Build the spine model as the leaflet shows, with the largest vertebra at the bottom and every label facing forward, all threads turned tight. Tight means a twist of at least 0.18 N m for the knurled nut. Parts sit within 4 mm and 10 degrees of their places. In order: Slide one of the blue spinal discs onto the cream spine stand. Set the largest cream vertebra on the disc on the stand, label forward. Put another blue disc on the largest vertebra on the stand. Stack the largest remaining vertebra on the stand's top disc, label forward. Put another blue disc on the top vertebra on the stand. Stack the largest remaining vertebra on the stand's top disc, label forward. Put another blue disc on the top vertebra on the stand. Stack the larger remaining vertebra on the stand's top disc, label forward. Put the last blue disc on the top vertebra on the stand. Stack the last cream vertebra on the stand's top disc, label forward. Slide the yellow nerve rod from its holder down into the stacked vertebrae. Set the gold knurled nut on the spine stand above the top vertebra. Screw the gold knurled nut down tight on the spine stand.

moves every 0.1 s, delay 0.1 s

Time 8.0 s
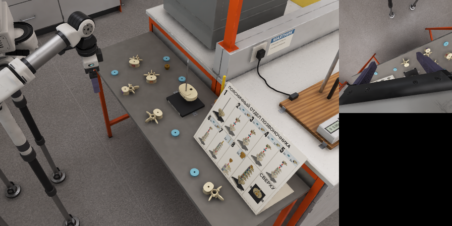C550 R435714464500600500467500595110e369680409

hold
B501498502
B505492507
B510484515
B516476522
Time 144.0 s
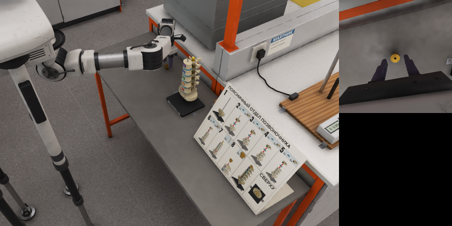C550 R501793580499600500555500416046e486711494

R500506500
hold
hold
R500500500500500500497
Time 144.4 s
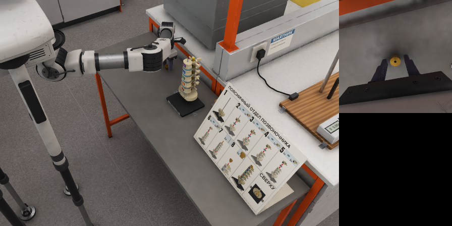C550 R501797580500600500555500416046e485712495

hold
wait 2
R500500500500500500497
R500500500500500500497
R500500500500500500497
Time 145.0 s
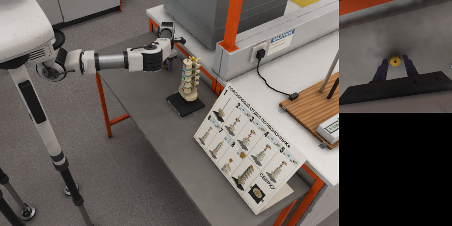C550 R501797580500600500555500416040e485712495

R500500500500500500497
R500500500500500500497
R500500500500500500497
R500500500500500500497
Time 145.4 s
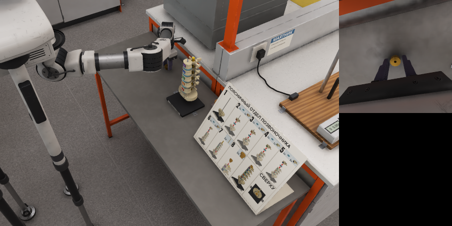C550 R501797580500600500555500416034e485712495

R500500500500500500497
R500500500500500500497
R500500500500500500497
R500500500500500500497
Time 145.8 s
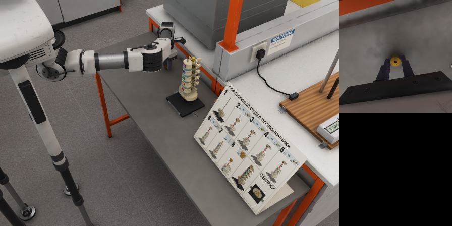C550 R501797580500600500555500416028e485712495

R500500500500500500497
hold
R500500500500500500497
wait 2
R500488500500491500500e500496496
R500474500500481500500e501490496
R500461500500473500500
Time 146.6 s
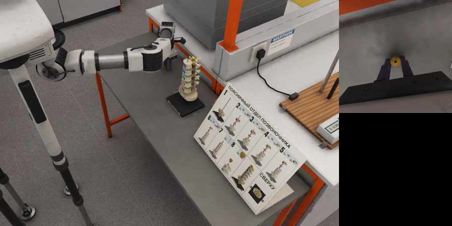C550 R501795580500600500558500419027e486712495

R500456499500468500500
R501451499500465500500
R502453497500465500500
R504454493500464500500
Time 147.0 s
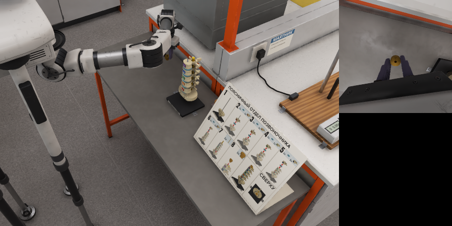C550 R502777579500600500588500452027e486704492

R507456487500464500500
R510458481499465500500
R511460477499465500500
R512461476500464500500
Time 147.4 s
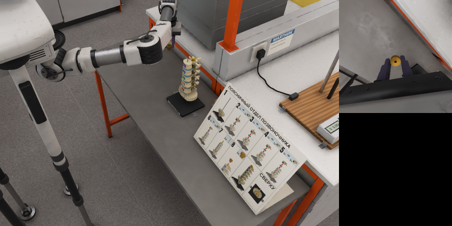C550 R504759574500600500600500501027e485695487

R513461475500464500500
R514463474500464500500
R514466473499465500500
R514470471499465500500
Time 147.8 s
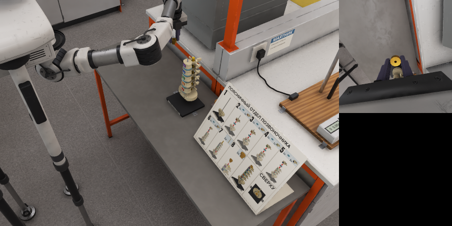C550 R510743564500600500586499551027e484689478

R516473470500464500500
R517478468500464500500
R518482466499465500500
R518486463499465500500
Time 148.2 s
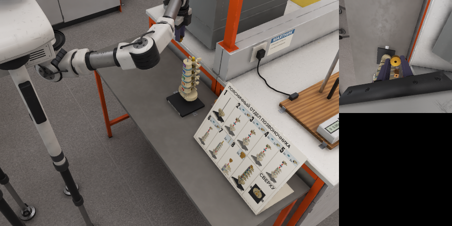C550 R516731552500600501550499587027e482686469

R519490462500464500500
R521494460500464500500
R521497459499464500500
R521499458499465500500e492495478
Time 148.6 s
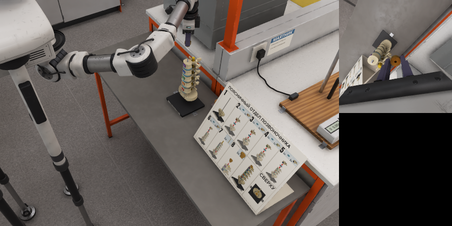C550 R526726534500600501494499600027e480688457

R521500460499467500500e491493480
R516499468500474500500
R511500478500482500500
R506500489500490500500
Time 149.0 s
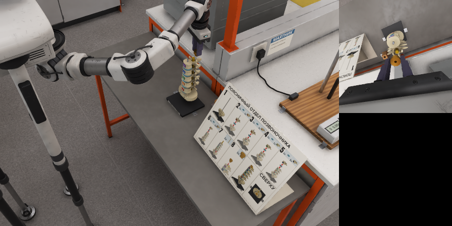C550 R533726520500600500456500590027e477687451

hold
hold
hold
hold
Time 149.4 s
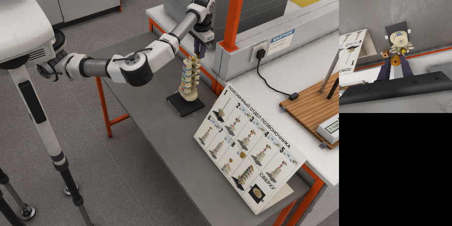C550 R534726517500600500449500586027e477687450

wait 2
R486500501
R474501502
R471503502
R477505502
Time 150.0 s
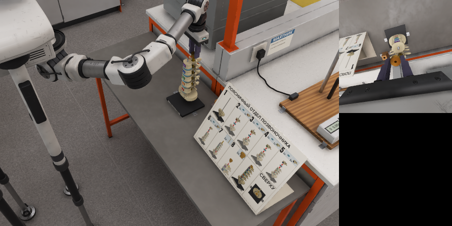C550 R528727517500600500449500586027e476687447

R487504501
R495502500
R499500500
hold
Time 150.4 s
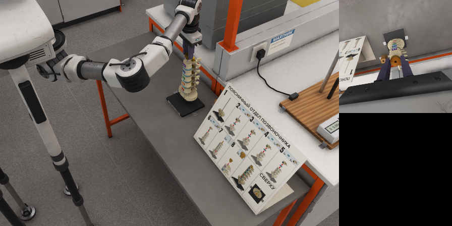C550 R523728518500600500449500586027e474688444

hold
R500502500
R500504500
R500506500
R500506500
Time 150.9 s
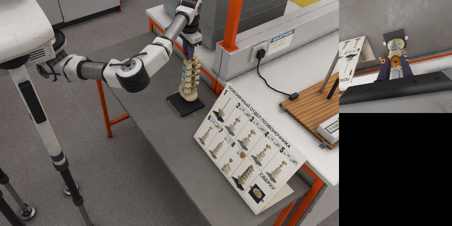C550 R523729518500600500449500586027e474688444

R500506500
R500505500
R500503500
hold
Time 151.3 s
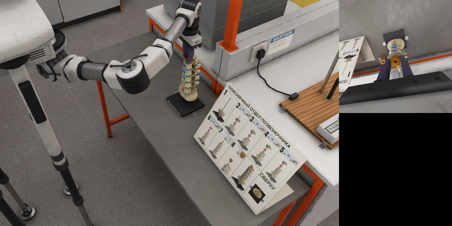C550 R523731518500600500449500586028e475689444

hold
R500501500500522500500
R500501500500543500500
R500501500500553500500
R500501500500554500500
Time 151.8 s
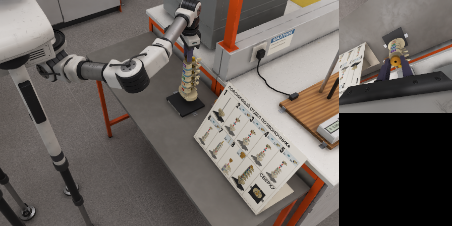C550 R523731518500600500476500597027e474688444

R500501500500555500500
R500501500500555500500
R500501500500554500500
R500501500500554500500
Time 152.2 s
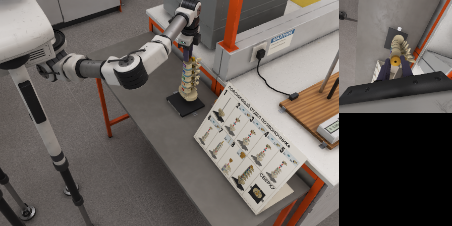C550 R523731518500600500552500585027e473684444

R500501500500554500500
R500501499500555500500
R500501499500555500500e498493501
R500500499500554500500e499499499
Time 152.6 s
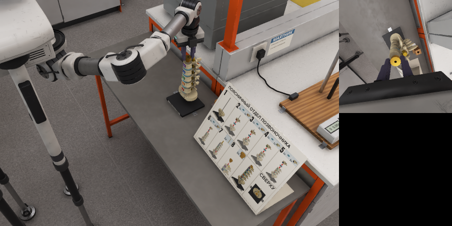C550 R523731518500600500597500524027e472679444

R500500499500554500500
R499500499500554500500e500501499
R499500499500555500500e501503499
R499500499500555500500
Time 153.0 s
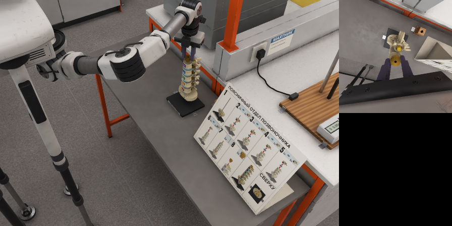C550 R523732518500600500586500448027e471678445

R499500500500554500500e499498500
R499500500500554500500e501503499
R499500500500554501500
R499500500501554501500e500500500
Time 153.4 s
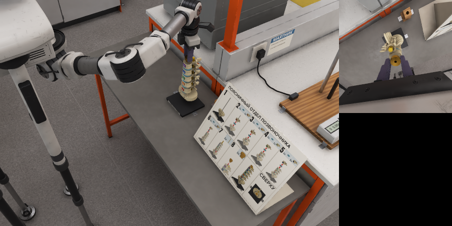C550 R523732518500600500524500403027e471678444

R499500500500554500500e500502499
R499500500500554500500
R499500500500554500500e501503499
R499500500500555500500
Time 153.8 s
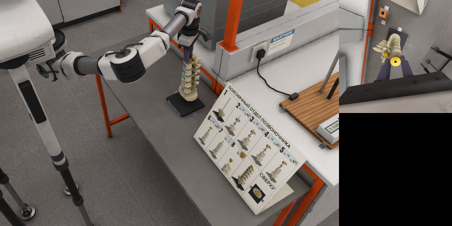C550 R523732518500600500448500414027e471677444

R499500500501555500500e499497501
R499500500501554500500
R499500500500554501500e497492502
R500500500500551501500e501501501
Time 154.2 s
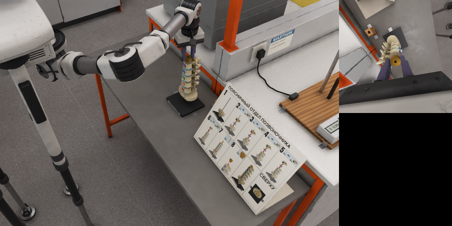C550 R523732518501600500403501476027e470676444

R500500501500533500500
hold
hold
hold
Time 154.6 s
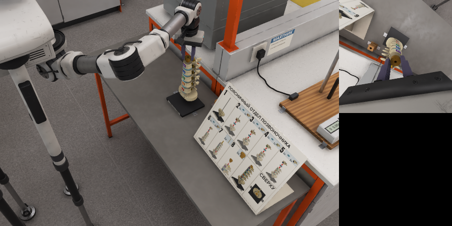C550 R523732518500600500403500525027e470676445

R500500500500500500509
hold
hold
hold
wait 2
